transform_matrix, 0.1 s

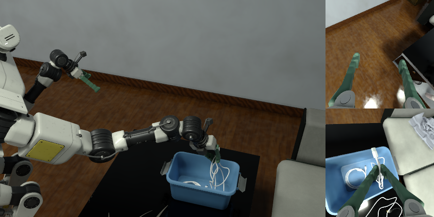R 935 -427 212, 54 2 -84, 57 -74 35, 3. L 651 349 248, 65 7 -76, 2 -100 -7, 124. Camera 144 -1433 1317, 39 73 -56, 89 -46 2
right matrix: 0.617 0.569 0.543 0.935 0.669 -0.743 0.017 -0.427 0.413 0.353 -0.840 0.212; gripper: 0.003
left matrix: 0.761 0.024 0.648 0.651 -0.029 -0.997 0.071 0.349 0.648 -0.073 -0.758 0.248; gripper: 0.124

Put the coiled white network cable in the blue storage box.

right matrix: 0.616 0.603 0.507 0.926 0.691 -0.723 0.020 -0.420 0.378 0.338 -0.862 0.185; gripper: 0.000
